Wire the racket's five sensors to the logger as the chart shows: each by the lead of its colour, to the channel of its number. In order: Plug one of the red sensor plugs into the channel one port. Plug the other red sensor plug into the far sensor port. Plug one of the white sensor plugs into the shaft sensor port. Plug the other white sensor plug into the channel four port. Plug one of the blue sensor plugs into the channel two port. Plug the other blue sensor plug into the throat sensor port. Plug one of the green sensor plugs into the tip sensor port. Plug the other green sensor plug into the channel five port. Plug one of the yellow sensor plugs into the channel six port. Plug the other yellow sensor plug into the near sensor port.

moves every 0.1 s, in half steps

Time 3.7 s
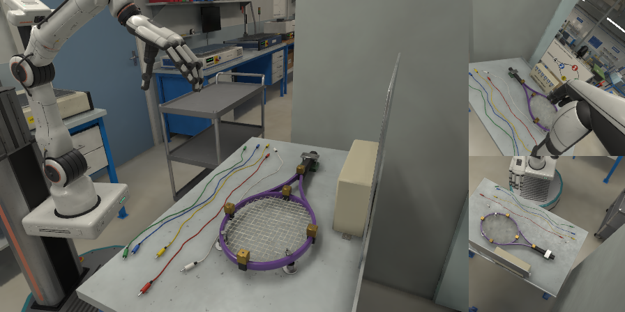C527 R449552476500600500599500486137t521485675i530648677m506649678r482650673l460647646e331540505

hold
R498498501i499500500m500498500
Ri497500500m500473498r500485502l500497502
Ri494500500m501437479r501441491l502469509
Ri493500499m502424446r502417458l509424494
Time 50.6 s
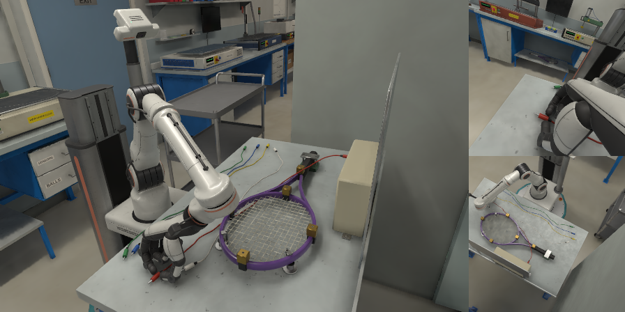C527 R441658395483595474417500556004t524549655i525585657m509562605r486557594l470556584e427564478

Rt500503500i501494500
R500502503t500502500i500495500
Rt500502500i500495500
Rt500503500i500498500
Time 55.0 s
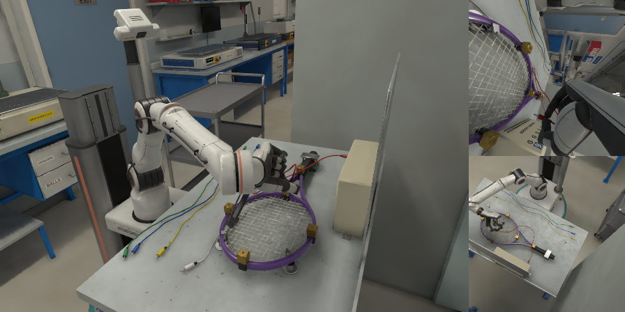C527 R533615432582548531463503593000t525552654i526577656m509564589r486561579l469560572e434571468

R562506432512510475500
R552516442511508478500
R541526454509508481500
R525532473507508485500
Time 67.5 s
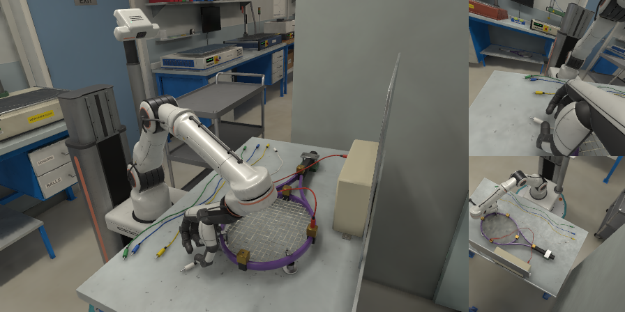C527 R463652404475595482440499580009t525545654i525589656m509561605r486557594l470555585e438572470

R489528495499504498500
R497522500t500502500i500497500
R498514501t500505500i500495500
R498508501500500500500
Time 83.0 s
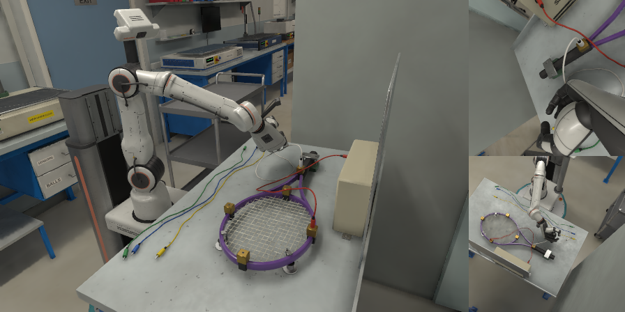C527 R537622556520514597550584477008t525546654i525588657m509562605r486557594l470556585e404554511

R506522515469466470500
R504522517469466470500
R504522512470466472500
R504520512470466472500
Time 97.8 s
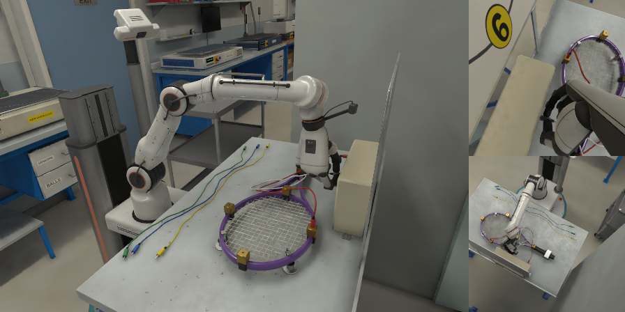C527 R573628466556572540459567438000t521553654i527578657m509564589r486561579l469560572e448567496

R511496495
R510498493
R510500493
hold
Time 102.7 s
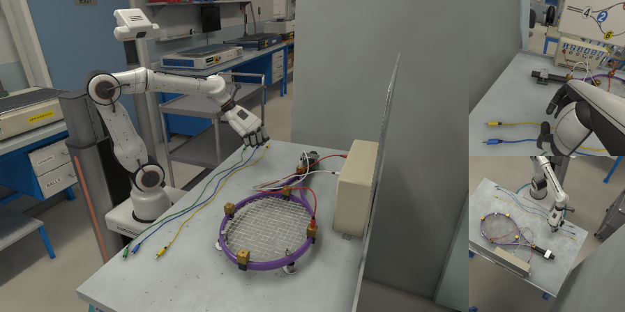C527 R511637559515594532578509437009t524545655i525588656m509562605r486557594l469555585e386557500

R490526605491454494500
R505530587494460495500
R515534567497466495500
R516536547498474497500
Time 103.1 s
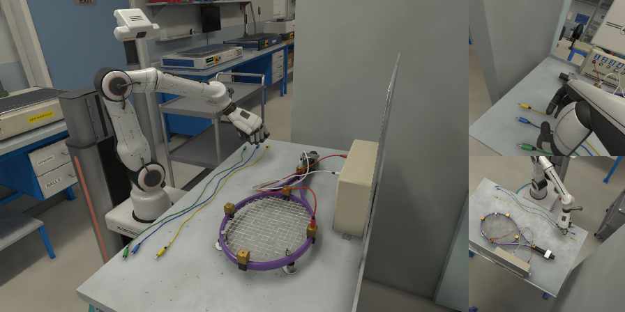C527 R511643575510595529592502460009t524545655i525588656m509562605r486557594l469555585e394555503

R513534530500484497500
R510526518
R507514507503498498500
R504506499502500499500
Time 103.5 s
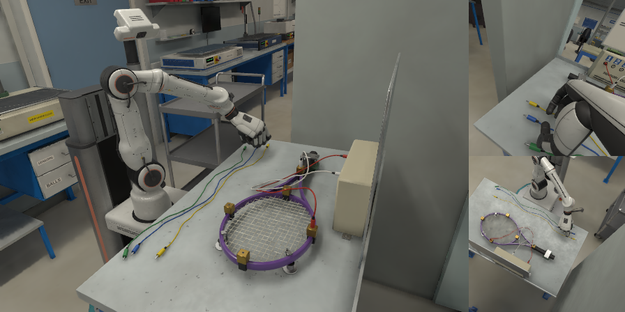C527 R513650581509595529595500468009t524545655i525588656m509562605r486557594l469555585e398554506

hold
hold
hold
R500498500
hold
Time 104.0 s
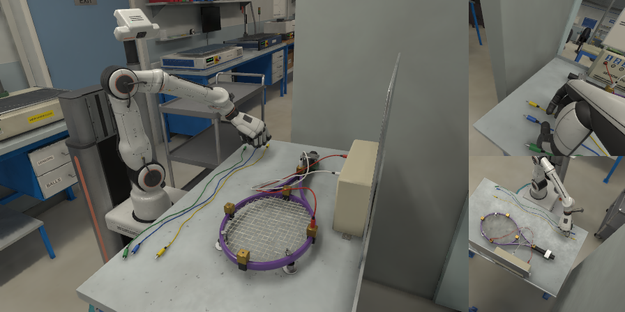C527 R513650581510595529594501467009t524545655i525588656m509562605r486557594l469555585e398554507

R501498502500502500500t500499500
R502500506500504500500
R504504517500510500500
R510508528499516498500
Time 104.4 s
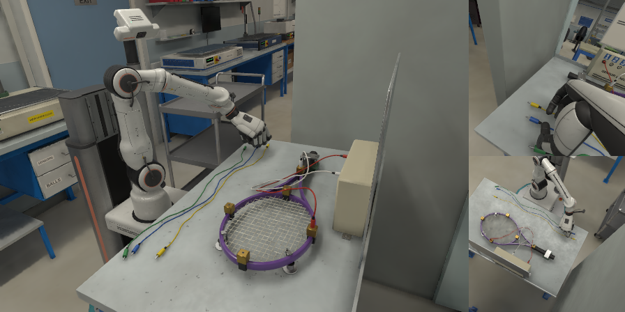C527 R514650583511595529592501462010t524545655i525588656m509562605r486557594l469555585e400554508

R511516529499516498500
R506524523500512500500
R502526513
R502524506502502499500
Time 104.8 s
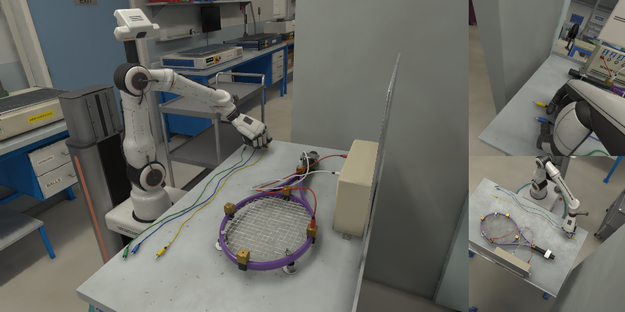C527 R516655588513595527589500455010t524544655i525588656m509562605r486557594l469555585e407554514

R500518500t500505500i500495500
R499510498
R500504497t500505500i500495500
Rt500503500i500495500
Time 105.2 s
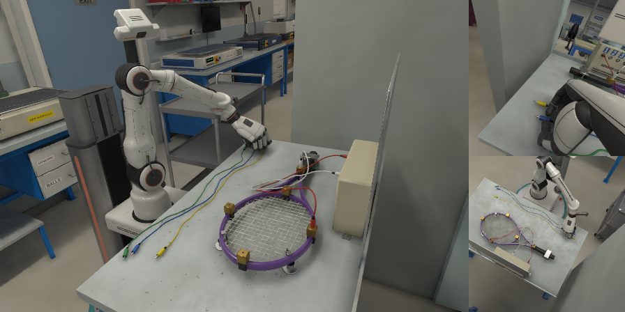C527 R516658588514595528589500455002t524550655i525583657m509562605r486557594l469555585e408554515

R499502498i501495500
Rt500502500i501495500
Rt500498500i501495500
Rt500503499i500496498m500500499r500500499l501500499
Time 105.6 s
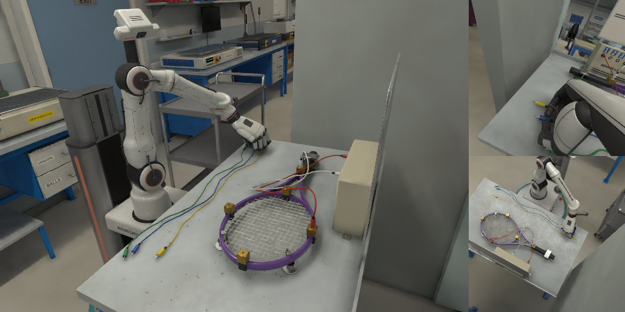C527 R516658588514595528589500455000t524550654i526578657m509562605r486557594l469555585e408554515

Rt501508496i501492495m500500496r500500496l501501496
R499502498t501513495i502489494m500500495
R499502498m500500495r500500496l501501496
Rm500500496r500500496l501501497
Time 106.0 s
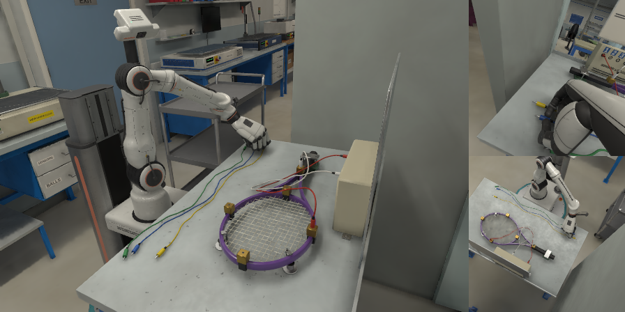C527 R516658588514595528589500455000t525552654i526577656m509562599r486557589l470557580e408554515

Rm500500496r500500496l501501497
Rt501512495m500500496r500501496l500501497
Rm500500496r499501496l500500497
R499498498m500500496r499501496l500501497
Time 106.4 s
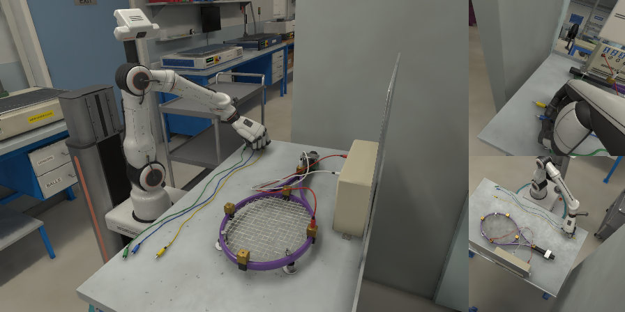C527 R516658588514595528589500455000t525552654i526578656m510562594r486558584l470558576e408554515

R499488498m500500496r499501496l500501497
R501472494501504502500t501510495i502490495m500501496r500501497l500501497
R501450487501510502500t501506497i501493497r500502497l500501498
R502436472503516500500t501505498i501495498m500502498
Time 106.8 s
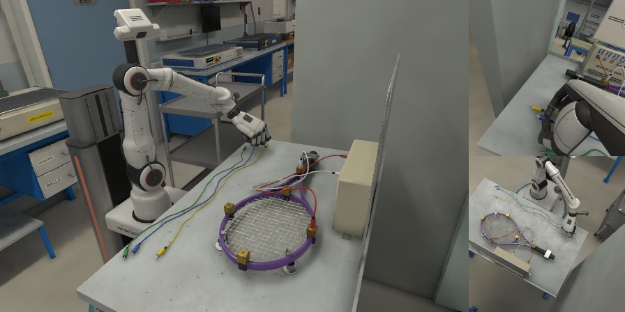C527 R516650586515595528587501450000t525552654i526578657m510563589r486559580l469559572e406554513

R506426452506526501500t501506497i501494497r499502499
R510424434507534503500t500508497i501493496
R513424428508536504500t501509496i501492496
R512428423508536504500t501510495i502490495
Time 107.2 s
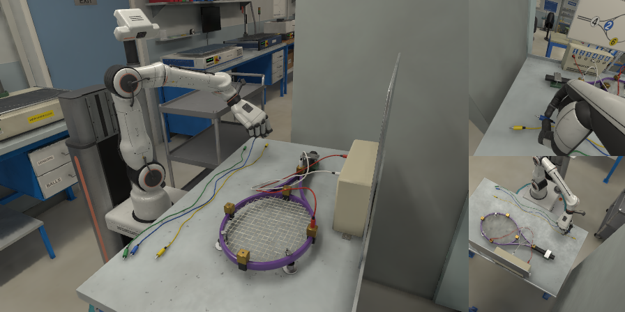C527 R519636574519594529574505433000t524552655i526578657m510565589r485560580l469559572e401554508

R514430419507538503500t501511495
R515434416507538503500t501512494i502488494
R516436415505538504500t502512494
R520440413505538504500
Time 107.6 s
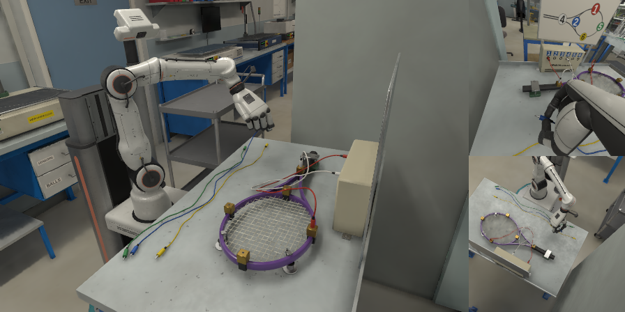C527 R522621557525592529552512416000t524552655i526577657m510565589r485560580l469559572e397554507

R524444412506538501500t502513494
R526450408506538501500
R528456407505536504500
R534462405505538504500
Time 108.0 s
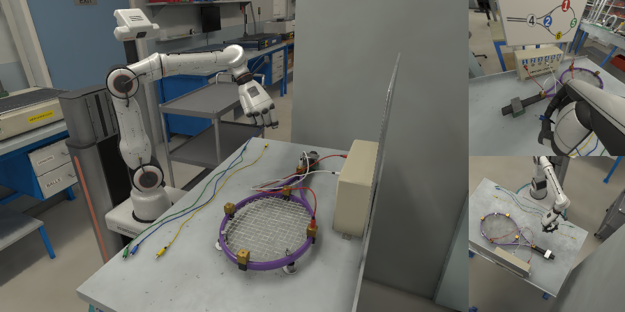C527 R529609535532591526524519405000t525552655i526577657m510565589r485560580l469559572e399554509

R538470405507538503500
R543478404507538503500
R544486403504538502500
R547498406504538502500
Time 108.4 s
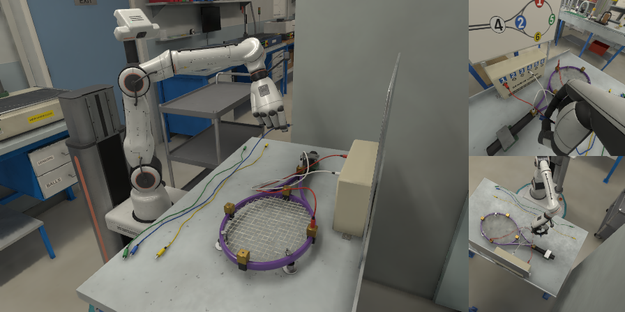C527 R539605514536591521496524403000t525552655i526577657m510565589r485560580l469559572e409554512

R550510411506538501500
R552530432506536501500
R550552463506534501500
R549560483504530502500
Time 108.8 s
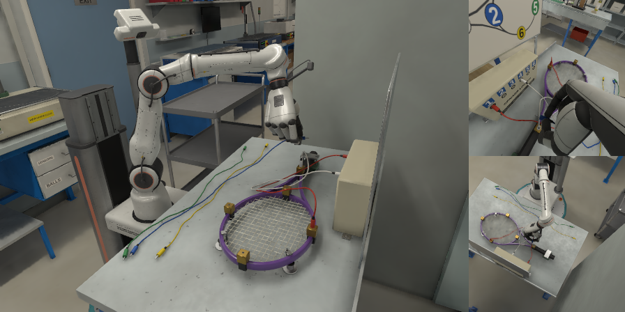C527 R549612502539591517473529408000t525552655i526577657m510565589r485560580l469559572e425557513

R547550484504526502500
R543534482503520500500
R533524481502514499500
R524516486502508499500
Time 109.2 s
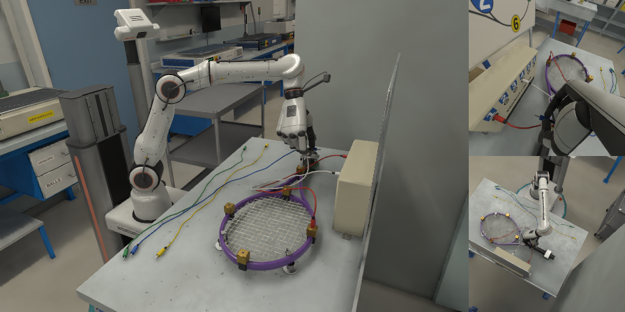C527 R559621498540591513458530414000t525552655i526577657m510565589r485560580l469559572e439562514

R515510490
R505502494t501511495i502490495r500501499
R499500498t501510496i502491496
Rt501506497i501495497
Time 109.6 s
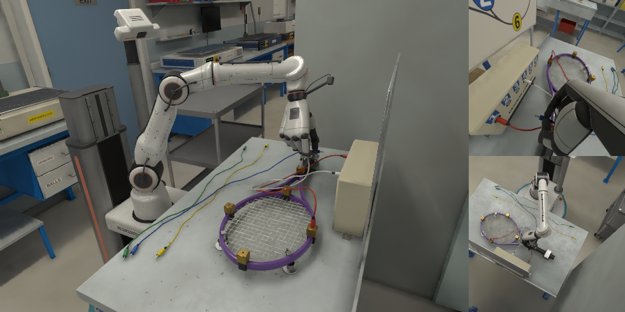C527 R561623497540591513457531415000t524552655i526577657m510565589r486561579l469559572e442563513

hold
hold
hold
R502502496500502500500
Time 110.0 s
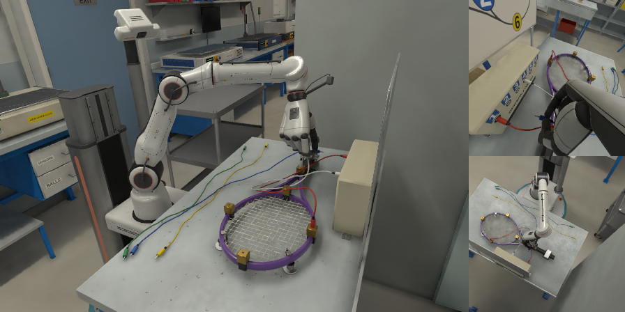C527 R561623497540591512457531415000t524552655i526578657m510565589r486561579l469559572e442563513

R509506491500504500500
R520512486500506500500
R529512482502506499500
R534516479501506502500i501494497
